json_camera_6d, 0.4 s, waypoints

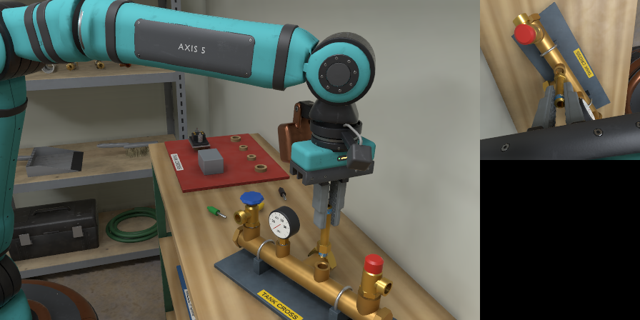R 131 87 622, 0 92 39, -93 14 -34, 13. Camera 494, 0 -92 -39
{"arm": {"position": [0.131, 0.087, 0.622], "rotation": [0.365, 0.361, -0.858, -0.931, 0.138, -0.338], "gripper": 0.013}}

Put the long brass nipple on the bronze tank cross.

{"arm": {"position": [0.130, 0.101, 0.628], "rotation": [0.341, 0.366, -0.866, -0.940, 0.133, -0.314], "gripper": 0.000}}
